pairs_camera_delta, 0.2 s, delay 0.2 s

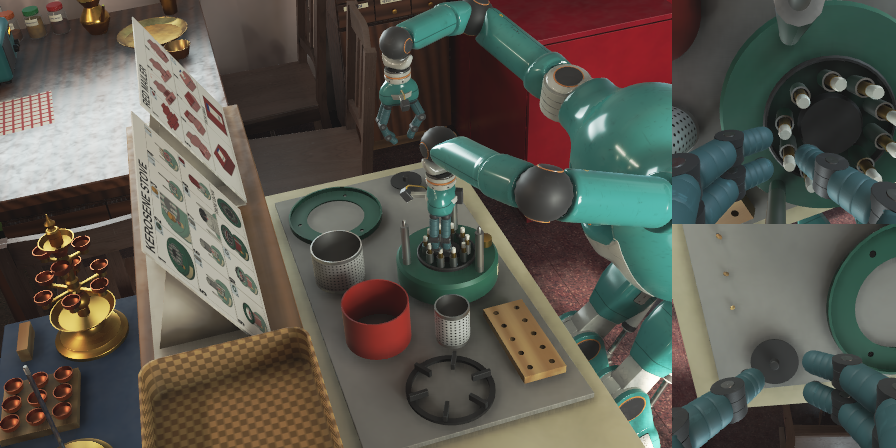R 155 -213 2005, 10 79 60, -98 20 -9, 25, tips 0 -22 146, 12 20 147, -12 20 147. L 225 35 1763, 11 79 60, 25 -60 76, 14, tips 0 16 145, 12 -16 147, -12 -14 147. Base. Camera 1245, -11 -79 -60

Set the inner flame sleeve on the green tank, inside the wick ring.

R: position x=+0 y=+0 z=+0 grip=+1 thumb thumb_x=+0 thumb_y=+0 thumb_z=+0 index index_x=+0 index_y=+0 index_z=+0 middle middle_x=+0 middle_y=+0 middle_z=+0 | L: position x=-1 y=+10 z=-26 grip=+62 thumb thumb_x=+0 thumb_y=+34 thumb_z=+0 index index_x=+0 index_y=-33 index_z=+0 middle middle_x=+0 middle_y=-35 middle_z=+0 | base forward=+0 left=+0 turn_left=+0.0
